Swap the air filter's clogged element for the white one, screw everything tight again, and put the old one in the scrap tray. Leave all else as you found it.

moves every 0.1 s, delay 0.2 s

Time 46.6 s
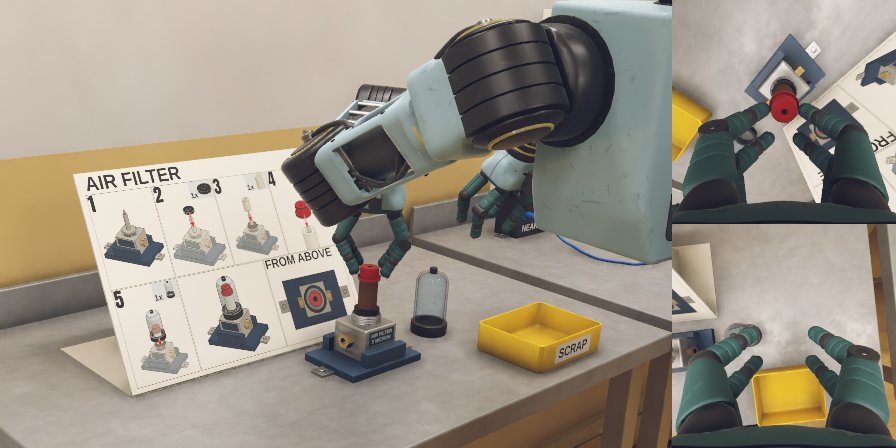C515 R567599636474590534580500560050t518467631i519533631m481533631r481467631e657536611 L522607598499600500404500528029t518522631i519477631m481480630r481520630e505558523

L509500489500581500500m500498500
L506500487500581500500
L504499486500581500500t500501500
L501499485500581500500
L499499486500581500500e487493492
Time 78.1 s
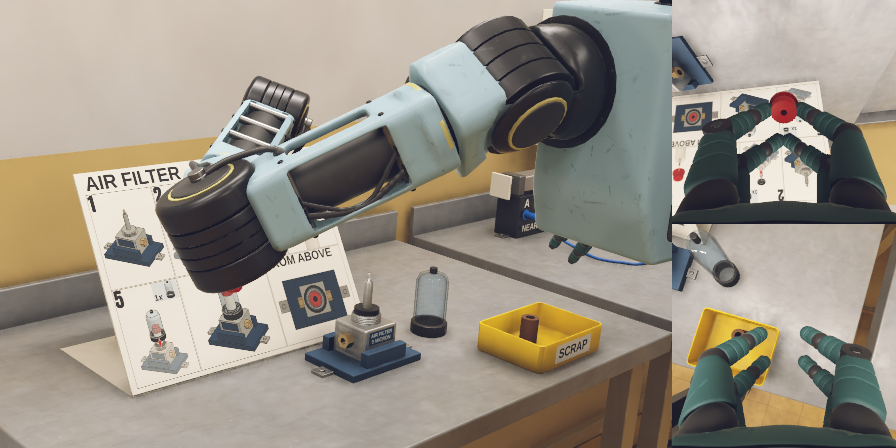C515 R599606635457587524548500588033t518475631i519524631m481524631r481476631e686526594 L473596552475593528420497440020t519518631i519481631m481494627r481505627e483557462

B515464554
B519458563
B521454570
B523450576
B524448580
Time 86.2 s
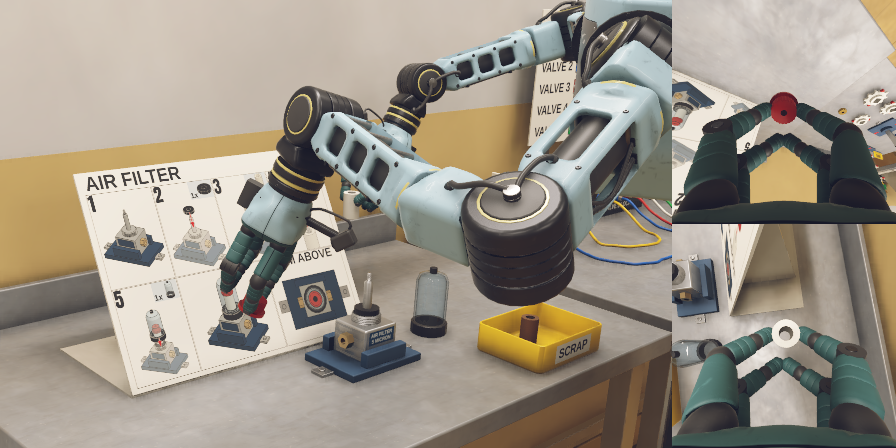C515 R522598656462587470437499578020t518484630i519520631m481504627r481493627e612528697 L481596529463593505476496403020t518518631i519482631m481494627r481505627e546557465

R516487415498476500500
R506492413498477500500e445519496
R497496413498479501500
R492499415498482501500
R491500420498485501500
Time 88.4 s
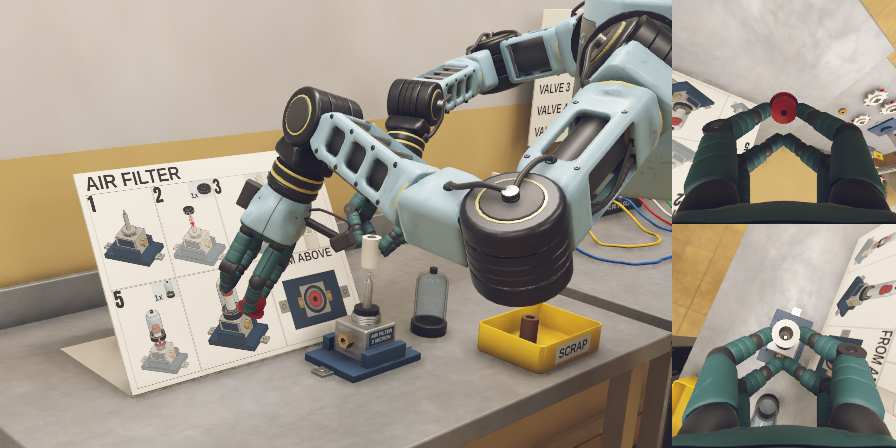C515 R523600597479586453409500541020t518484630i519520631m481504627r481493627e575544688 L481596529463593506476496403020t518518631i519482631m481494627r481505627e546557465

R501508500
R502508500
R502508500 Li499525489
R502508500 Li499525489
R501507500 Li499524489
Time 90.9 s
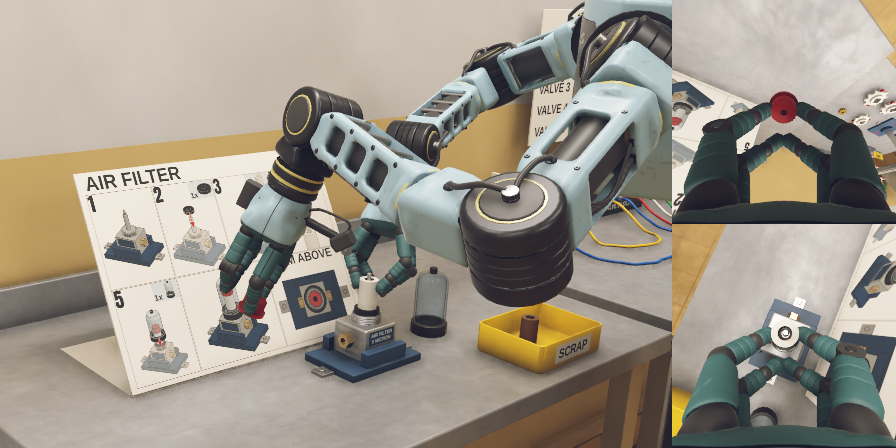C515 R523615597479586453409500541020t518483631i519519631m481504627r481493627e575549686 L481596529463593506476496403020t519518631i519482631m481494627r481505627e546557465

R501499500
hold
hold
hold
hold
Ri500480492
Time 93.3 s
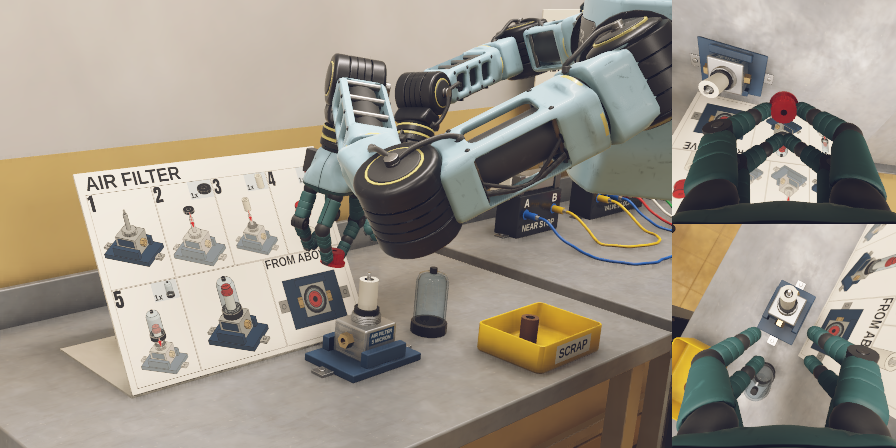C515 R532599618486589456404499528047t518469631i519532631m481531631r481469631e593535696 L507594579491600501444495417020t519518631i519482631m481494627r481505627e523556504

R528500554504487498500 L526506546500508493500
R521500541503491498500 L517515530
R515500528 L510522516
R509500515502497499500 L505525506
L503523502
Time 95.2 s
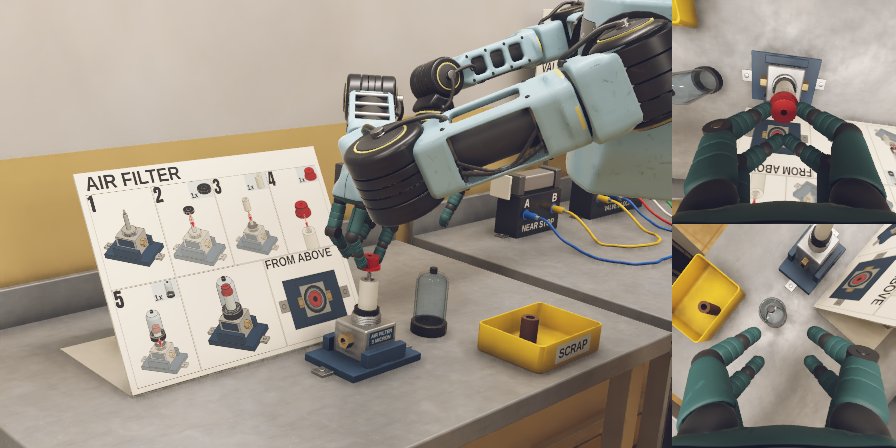C515 R543599640495591460401500511047t518469631i519532631m481531631r481469631e611528698 L517603597500600500436500423020t519518631i519482631m481494627r481505627e523557521

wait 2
L502500498
L503501497
L503503497
L502505497
L501507498
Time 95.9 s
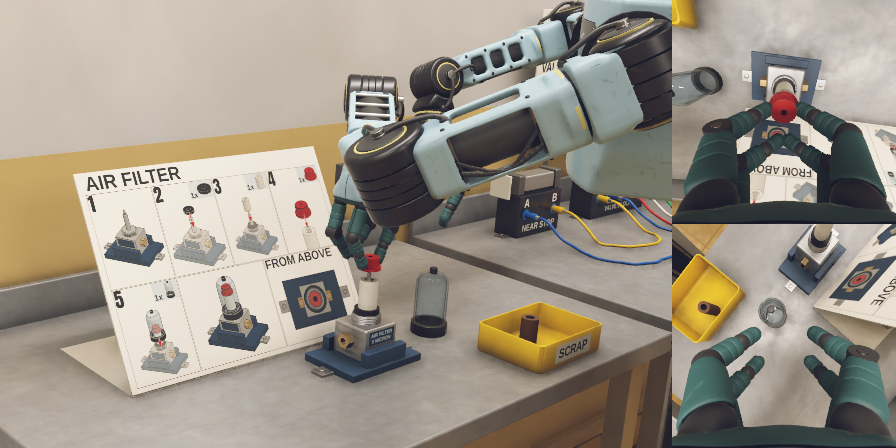C515 R543599640495591460401500511047t518469631i519532631m481531631r481469631e611528698 L517604596500600500436500423020t519518631i519482631m481494627r481505627e523557520

L501508498
L501508499
L501507499
L501505499
hold
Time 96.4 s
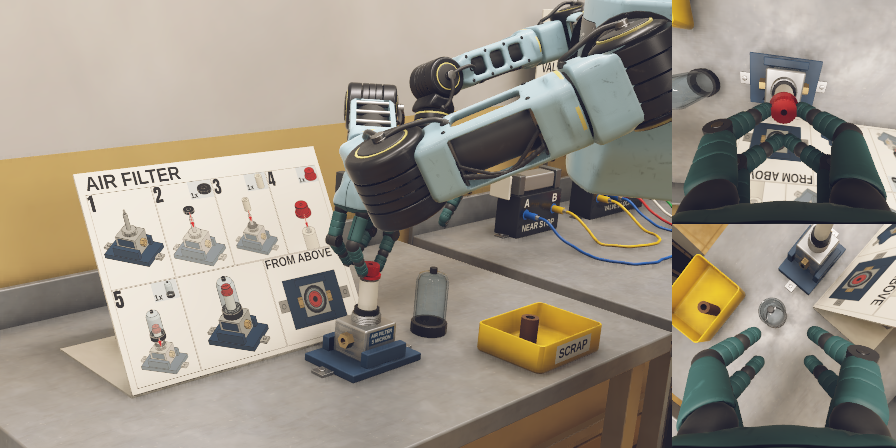C515 R543599641495591460401500511047t518469631i519532631m481531631r481469631e611528698 L517607596500600500436500423020t519518631i519482631m481494627r481505627e523558520

L501499499
hold
hold
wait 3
L502500499500502500500
L502500500500510500500
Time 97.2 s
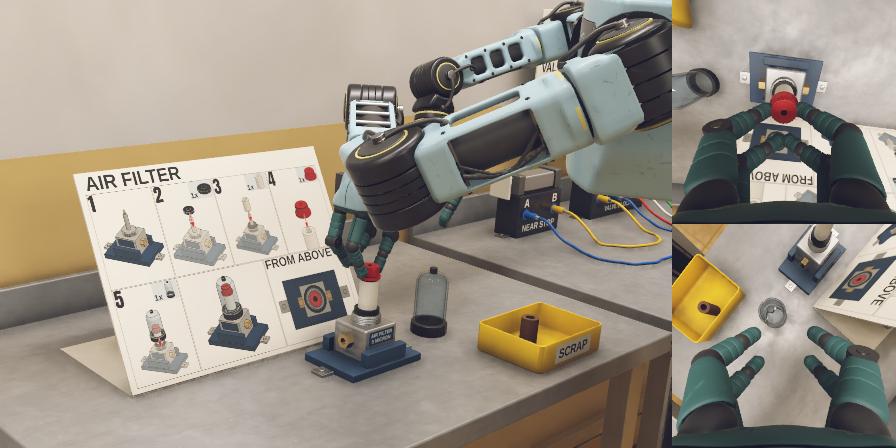C515 R543599640495591460401500511047t518469631i519532631m481531631r481469631e611528698 L517607596500600500436500423020t519518631i519482631m481494627r481505627e523558520

L503500501500522500500
L506500502500541500500
L509500503500559500500
L511501503500572500500i501524489
L513500501500578500500i501524489
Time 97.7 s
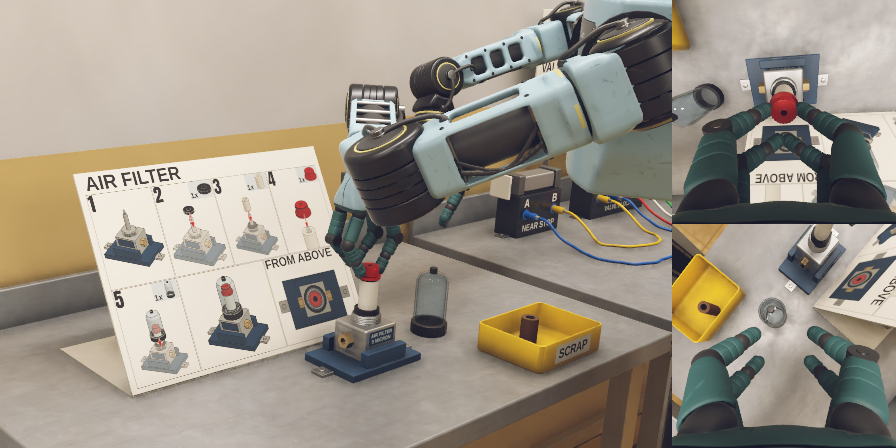C515 R543599641495591460401500511047t518469631i519532631m481531631r481469631e611528698 L518607597500600500414500450020t519518631i519482631m481494627r481505627e522556521

L513500499500580500500i501524489
L513500496500581500500i501524489
L512500494500582499500i501524489
L510500491500582499500i501524489
L508500489500582499500i502524489
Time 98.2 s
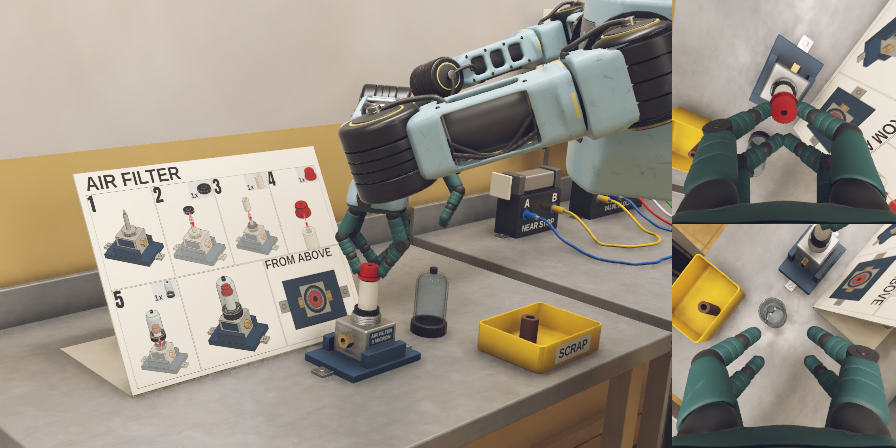C515 R544599641495591460401500511047t518469631i519532631m481531631r481469631e611528698 L523607597500600500413500550020t519518631i519482631m481494627r481505627e520550521

L506500488500582500500i502524489
L504501487500581500500t499485494i502524489
L501500487500581500500i502524489
L499500487500581499500t499486495i502524489
L497500488500582499500i502524489
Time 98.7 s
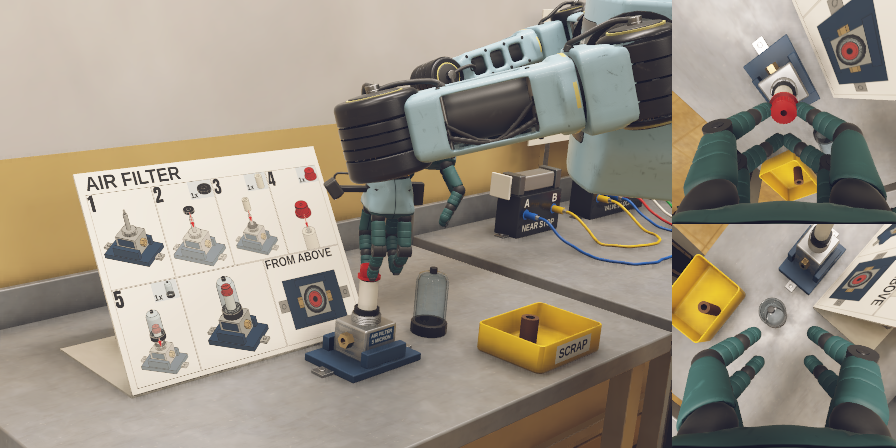C515 R544599640495591460401500511047t518469631i519532631m481531631r481469631e611528698 L525607593499600500503500600020t519518631i519482631m481494627r481505627e518545518

L494500489500582499500i502524489
L492500490500582500500i502524489
L491500493500582500500i502524489
L490501495500582500500i501524489
L489500497500582500500i501524489
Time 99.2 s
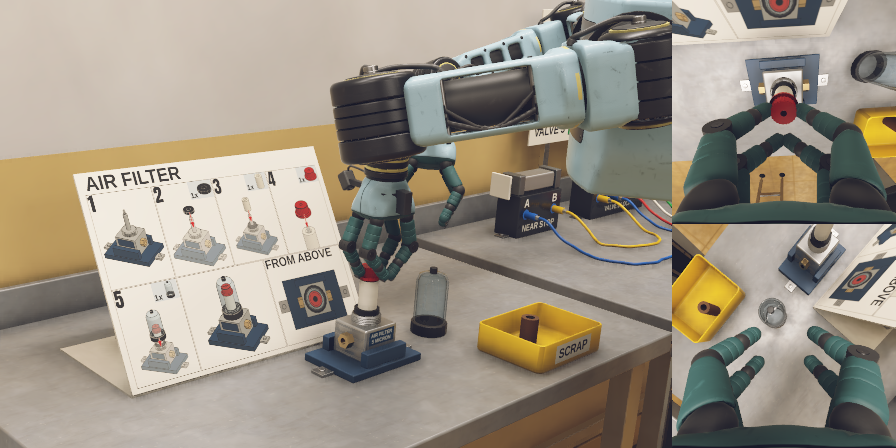C515 R543599640495591460401500511047t518469631i519532631m481531631r481469631e611528697 L523607589500600500589500545020t518518631i519481631m481494627r481505627e516540514

L489500500500582500500i501524489
L489500502500582500500i501524489
L490500505500582500500
L492500507500582500500
L494500508500578500500
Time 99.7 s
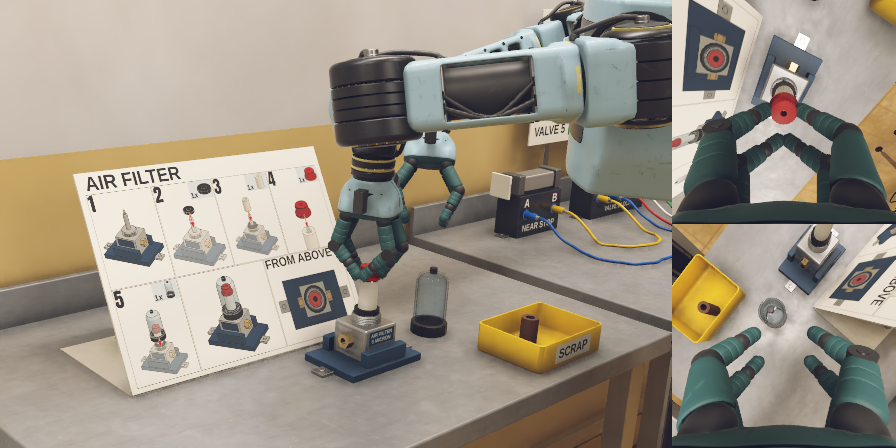C515 R543599640495591460401500511047t518469631i519532631m481531631r481469631e611528697 L518607590500600500582500442020t518518631i519481631m481494627r481505627e515536515

L496500507500558500500
hold
L500500501500515501500
hold
hold
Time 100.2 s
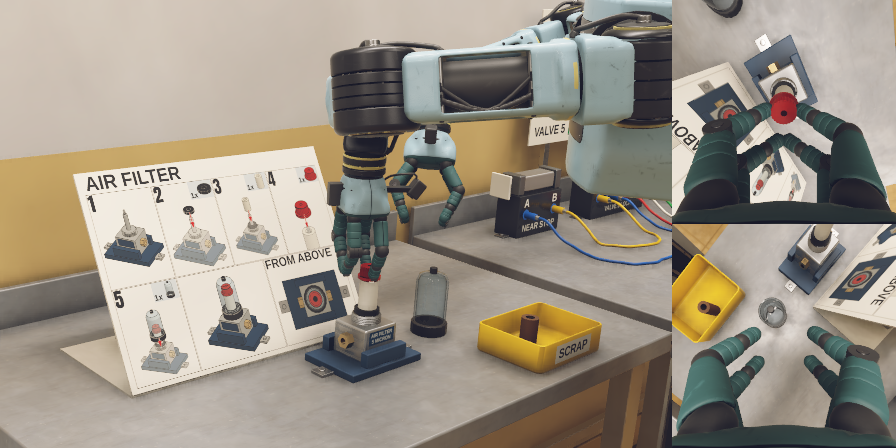C515 R543599641495591460401500511047t518469631i519532631m481531631r481469631e611528698 L516607592501600500524500403020t518518631i519482631m481494627r481505627e515534518

hold
L500500499500499500500t500489497i500519493m500507497r500493497
L500499499500498500500t500496499i500506498m500502499r500498499
L500499498500496500500t500501500i500499500m500499500r500501500
L501499498500491500500t500503500i500497500m500497500r500503500
L502499495501471500500t500504500i500496500m500496500r500504500
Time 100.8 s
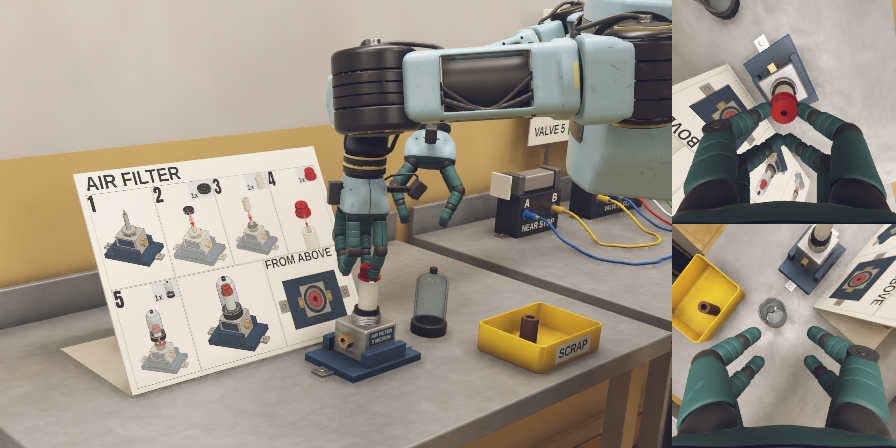C515 R544599640495591460401500511047t518469631i519532631m481531631r481469631e611528698 L516607592500600500524499403022t518519631i519480631m481493627r481506627e515534518

L505500492501449500500
L508500490500431500500i500499500
L510500490500423500500m500494501r500507501
L512500492500420500500m500492503r500509503
L513499494500419500500m500491503r500510503
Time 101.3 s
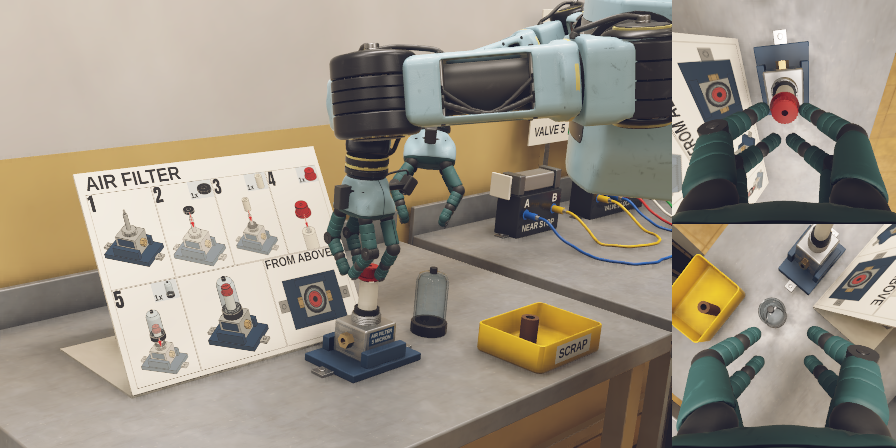C515 R543599640495591460401500511047t518469631i519532631m481531631r481469631e611528698 L518607590500600500576500435030t518523631i519477631m481488627r481511627e515536515

L513499497500418500500m500492503r500508503
L513499500500418500500
L513500502500418500500r500503501
L513500505500418500500r500502500
L511500507500418500500m500499500
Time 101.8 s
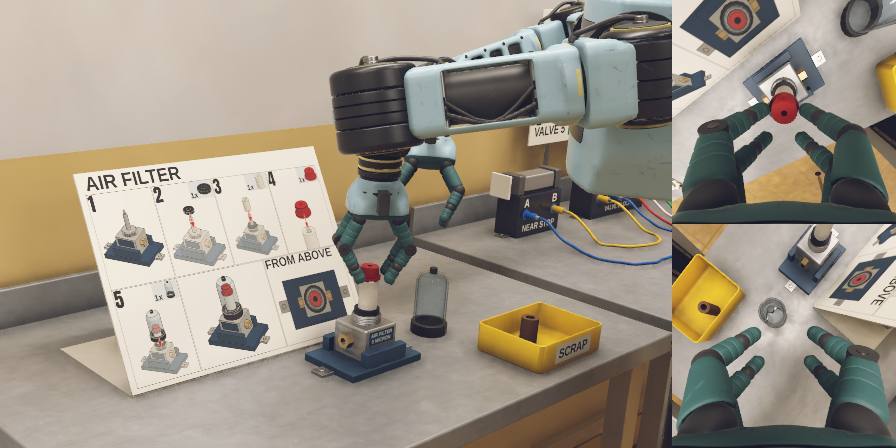C515 R543599641495591460401500511047t518469631i519532631m481531631r481469631e611528698 L522607589500600500593500536029t518523631i519477631m481478631r481522631e516539514

L508500509500418500500m500499500
L506500510500418500500
L503499512500418500500
L501499511500418500500
L498499511500418500500
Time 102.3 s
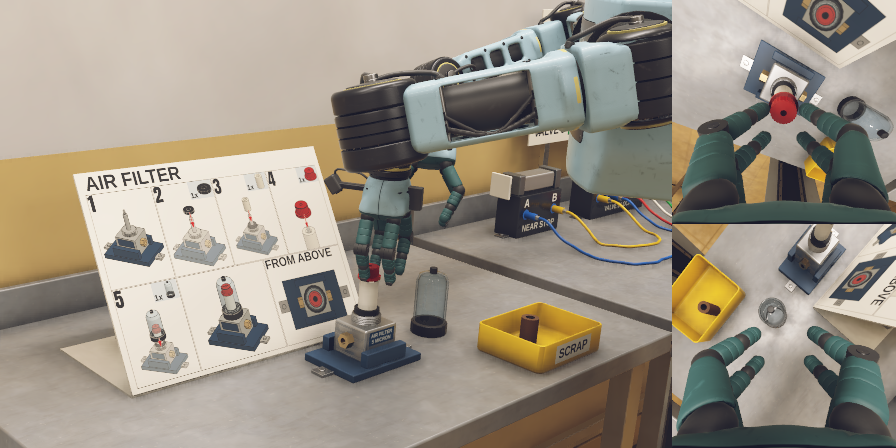C515 R543599641495591460401500511047t518469631i519532631m481531631r481469631e611528698 L525607593500600500512500599029t518523631i519477631m481477631r481523631e517544517

L495500510500418501500e507518510
L493500509500418501500e507517510
L491500507500418500500
L490500505500418500500
L489500502500418500500
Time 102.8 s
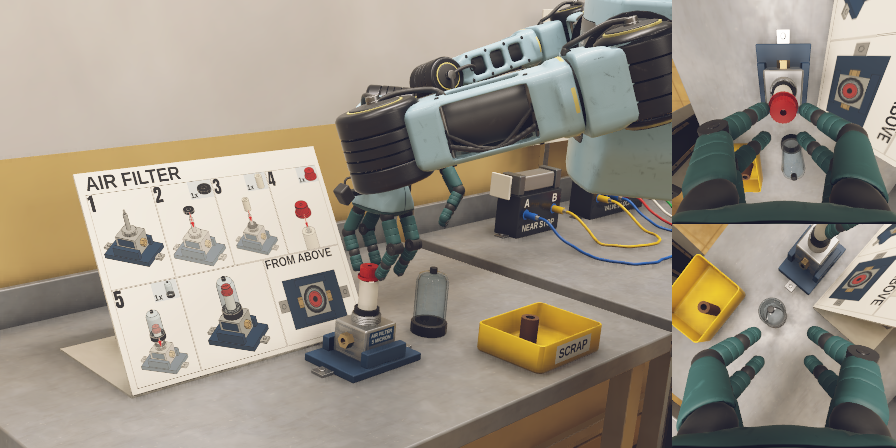C515 R543599641495591460401500511047t518469631i519532631m481531631r481469631e611528698 L523607597500600500418500557029t518523631i519477631m481477631r481523631e520550521

L488499499500418500500
L489500496500418500500
L489500494500418500500
L491500491500418501500
L492499490500422501500
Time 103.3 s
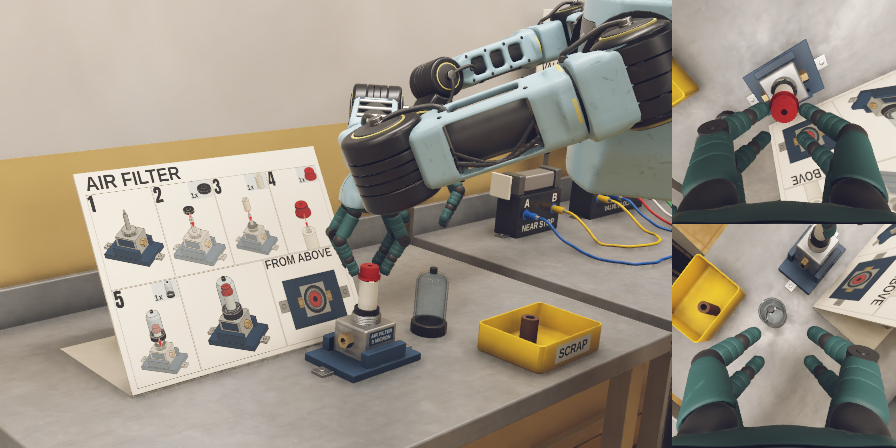C515 R543599640495591460401500511047t518469631i519532631m481531631r481469631e611528698 L519607597501600500411501454029t518523631i519477631m481477631r481523631e522555521

L495499491500442501500
L498500494500465500500
hold
hold
hold
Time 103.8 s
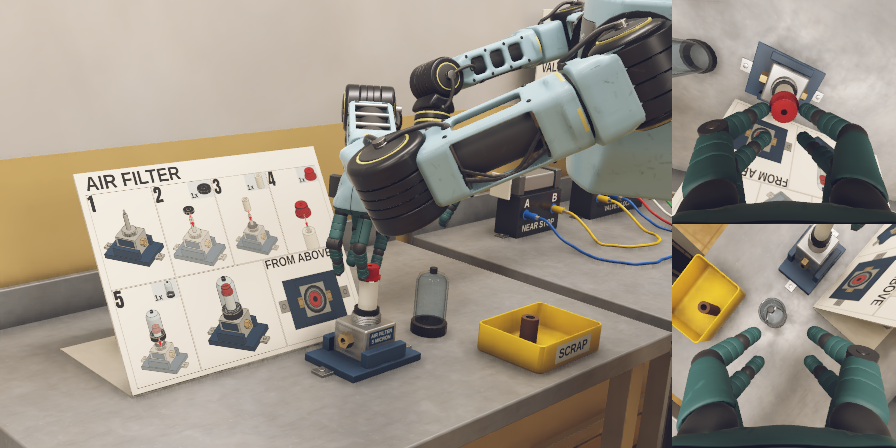C515 R543599640495591460401500511047t518469631i519532631m481531631r481469631e611528698 L517607595500600500463500407029t518523631i519477631m481477631r481523631e524559519

hold
Lt500495500i500504500m500505500r500496500
L501499499500501500500
L501499499500502500500t500495500i500504500m500505500r500496500
L501499499500503500500t501500500i500504500m500505500r500496500
L501499500500505500500i500499500r500496500
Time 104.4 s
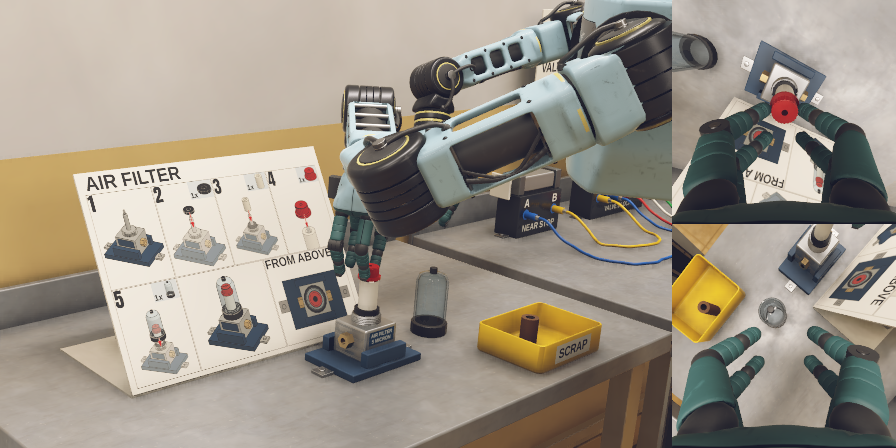C515 R543599640495591460401500511047t518469631i519532631m481531631r481469631e611528698 L516607595500600500464500407024t518520631i519480631m481481631r481520631e524559519

L502500501500510500500t500497499i500502500m500501500r500499500
L504500503500530500500t500490497i500511496m500509496r500491497
L506500505500551500500t500484494i500521491m500518491r500482492
L509499507500568500500t500481492i500526488m500523488r500478489
L511499506500577500500m500516492r500484492
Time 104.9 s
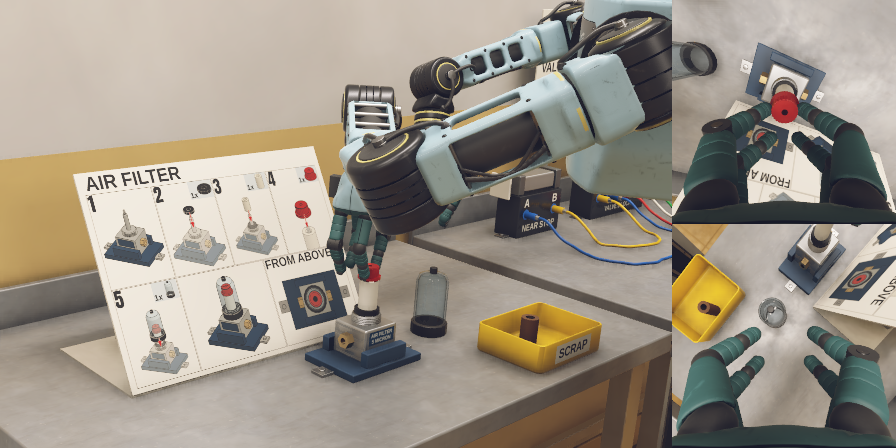C515 R543599640495591460401500511047t518469631i519532631m481531631r481469631e611528698 L517607596500600500449500414021t519519631i519481631m481488629r481513630e523557520

L513499505501580500500i500526488
L514499502501581500500
L514499499500581500500
L514499496500581500500
L513499494500581500500
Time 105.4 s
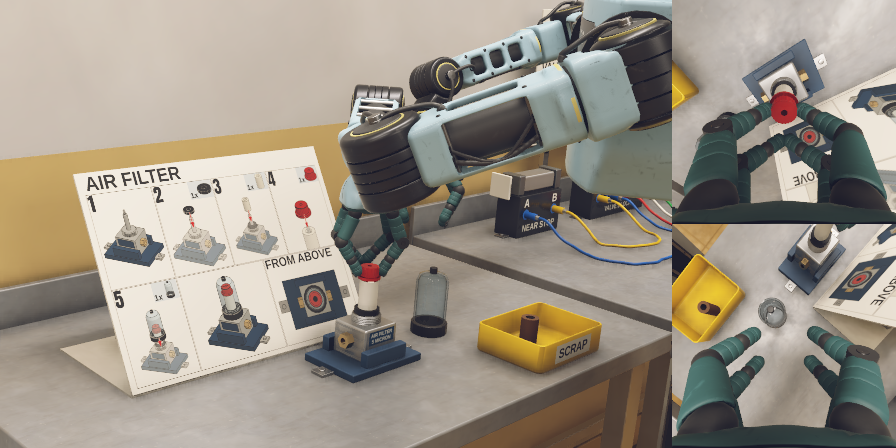C515 R543599640495591460401500511047t518469631i519532631m481531631r481469631e611528698 L521607598500600500400500497020t519518631i519482631m481495626r481506627e520552521

L511499491500581500500
L509499489500581500500
L507499488500582500500
L505499487500582500500
L502499486500582500500
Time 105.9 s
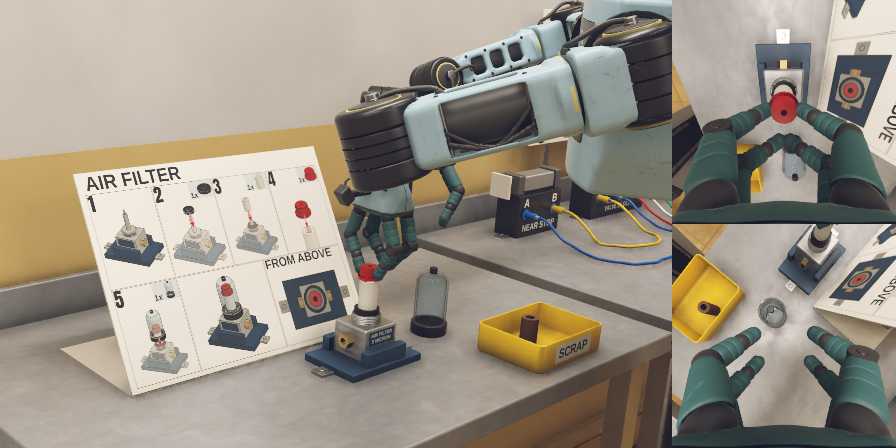C515 R543599641495591460401500511047t518469631i519532631m481531631r481469631e611528698 L525607596500600500450500587020t519518631i519482631m481495626r481506627e518547519

L499499486500581500500
L497499487500581500500
L494499488500581500500
L492499490500582500500
L490499492500582500500
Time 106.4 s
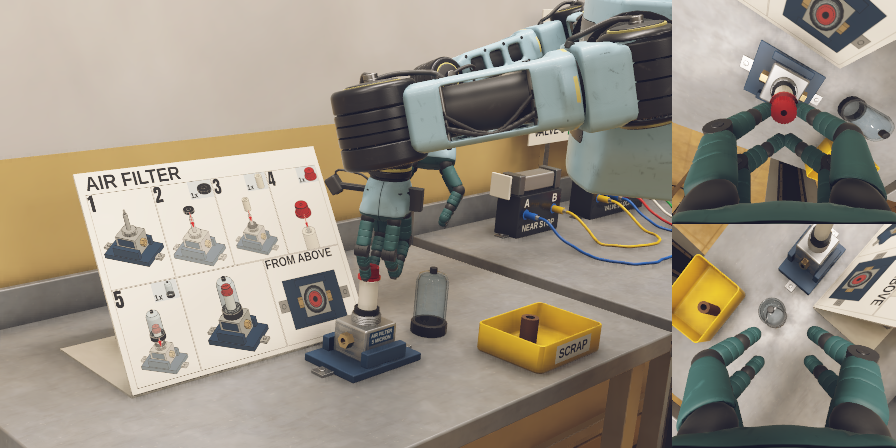C515 R543599640495591460401500511047t518469631i519532631m481531631r481469631e611528698 L525607591500600500552500585020t519518630i519482631m481495626r481506627e517541515

L489499494500582500500
L488499497500581500500
L488499500500581500500
L489499503500582500500
L489499505500582500500
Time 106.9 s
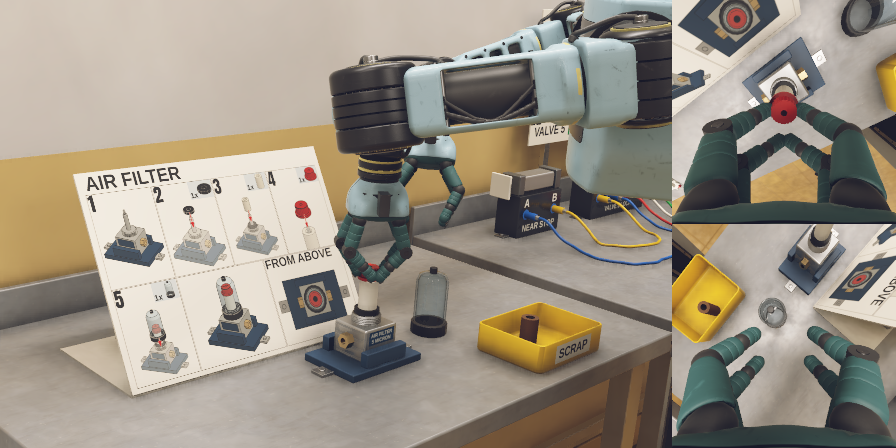C515 R543599640495591460401500511047t518469631i519532631m481531631r481469631e611528698 L521607589500600500600500494020t519518630i519482631m481495626r481506627e516537514

L491499507500582500500
L493499509500578500500
L496499507501558500500
hold
hold
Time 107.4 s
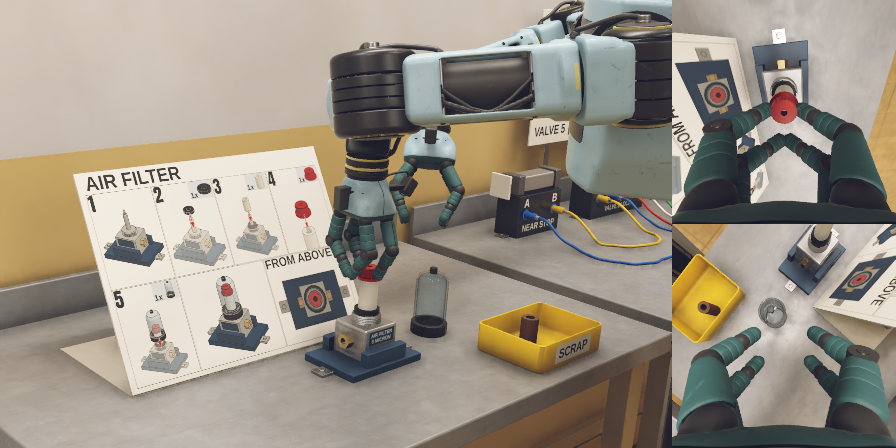C515 R543599641495591460401500511047t518469631i519532631m481531631r481469631e611528698 L517607591500600499544499410020t519518630i519482631m481495626r481506627e515534517

hold
hold
hold
L501499499500499500500t500487496i500520492m500509496r500490496
L501499499500498500500t500495499i500507498m500503499r500497499
